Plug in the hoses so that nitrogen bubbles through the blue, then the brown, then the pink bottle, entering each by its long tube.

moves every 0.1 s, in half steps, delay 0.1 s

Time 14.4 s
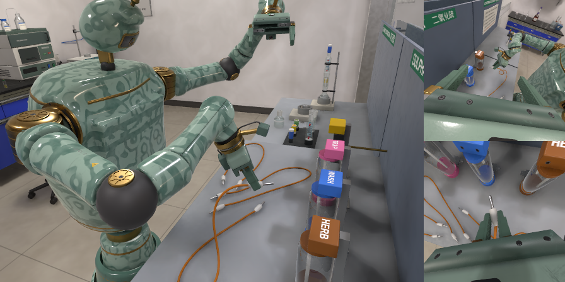C525 R520606402545589500499501400015e459566340 L542529477485545412402500517110e513560551

R484508395497536501500
R495508402497534501500
R504510410499532502500
R517514427500528500500
R528516445498522499500
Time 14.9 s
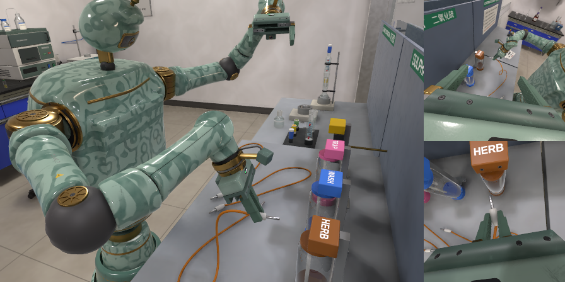C525 R521609377543589486468501405015e448567331 L542529477485545412402500517110e513560551

R532512466498516499500e508490506
R529510482500510500500e512486507
R517504492e510496507
hold
hold
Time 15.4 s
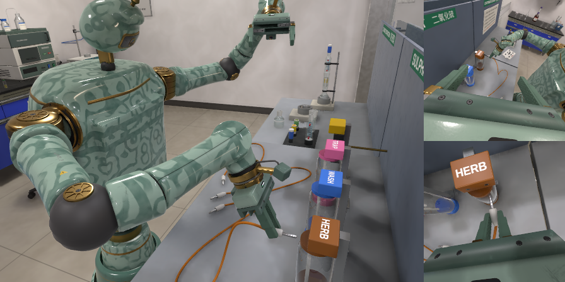C525 R527612371541589482460500408015e450566332 L542529477485545412402500517110e513560551

R499498502
hold
hold
hold
hold
R508500497498502499500
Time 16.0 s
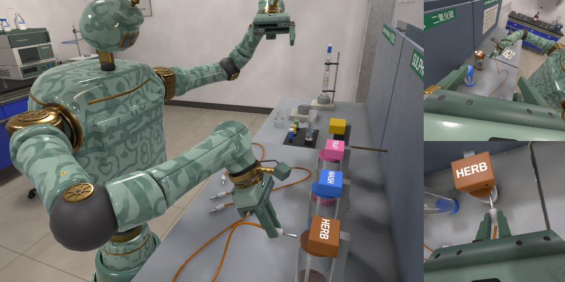C525 R527612371541589482460500408015e450566332 L542529477485545412402500517110e513560551

R518500495
R520498493
R518498493501500498500
R518498493
R518500493
